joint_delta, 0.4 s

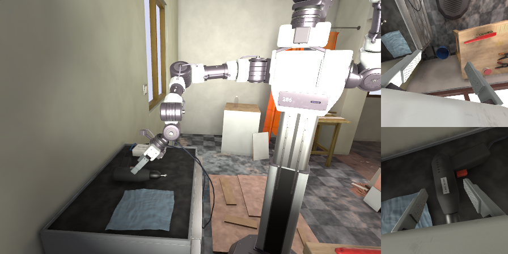R joints 87 59 -122 89 -57 -43 3, 517 -571 1036, 31 -59 -74, -88 -47 0, 84. L joints 157 -6 -137 94 -25 62 -160, 445 -30 1421, 0 0 -100, 0 100 0, 104. Torso joints 937. Camera 1059 -3 1463, -83 -47 -31, -50 87 2

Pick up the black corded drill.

R435470492425586513467500 L500500500501500500500500
